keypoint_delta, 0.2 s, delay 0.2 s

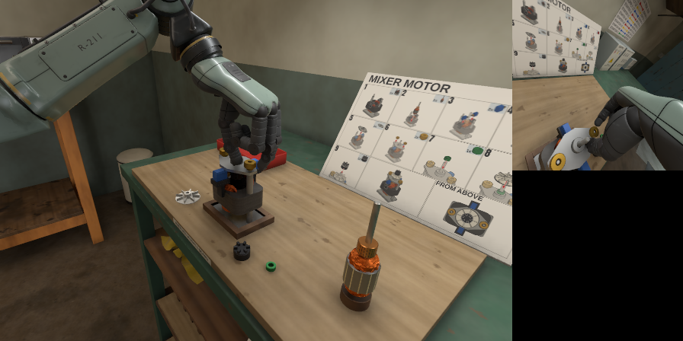R -8 191 445, 0 100 0, 92 0 -39, 14, tips 19 33 148, 20 80 150, 8 52 89, -13 48 80. Camera 350, 1 43 90, 100 -2 0

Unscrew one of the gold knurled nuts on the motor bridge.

R500502500505500498494500502t500504500i500496500m500500500r500500500
